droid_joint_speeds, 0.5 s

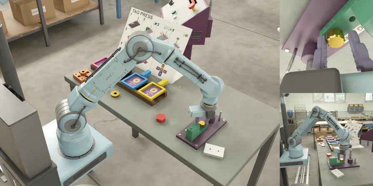R joints 28 41 -24 88 1 65 53, 477 -382 47, -1 0 -100, -79 61 1, 34. Torso joints 453. Base. Camera -394 -836 952, 56 55 -62, 70 -72 0

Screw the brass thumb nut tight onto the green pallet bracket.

[0.33, -0.10, 0.61, 0.08, -0.45, -0.14, -1.65, 0.53, 0.001, 0.000, 0.000, 0.000]
